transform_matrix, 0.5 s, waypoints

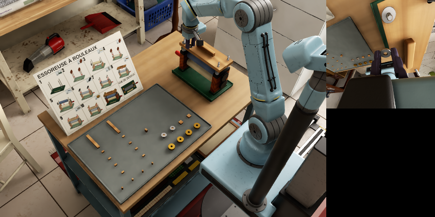R 554 -97 225, 0 1 -100, -13 -99 -1, 21. Base. Camera -168 756 1168, 45 -43 -78, -69 -72 0
matrix: 0.991 -0.131 0.000 0.554 -0.131 -0.991 0.005 -0.097 -0.001 -0.005 -1.000 0.225; gripper: 0.021
base: 0.000 0.000 0.000

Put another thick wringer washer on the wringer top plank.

matrix: 0.999 -0.036 0.003 0.614 -0.036 -0.999 -0.001 -0.177 0.003 0.001 -1.000 0.254; gripper: 0.000
